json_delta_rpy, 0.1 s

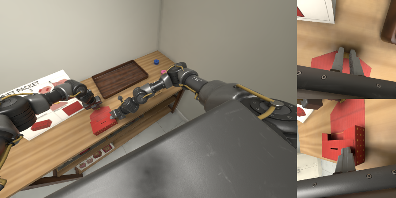R 468 72 63, 27 67 -69, 29 -74 -60, 0. L 628 161 16, 21 2 -98, 12 -99 0, 14. Base. Camera 112 -32 695, 50 -24 -83, -44 -90 0

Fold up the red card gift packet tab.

{}
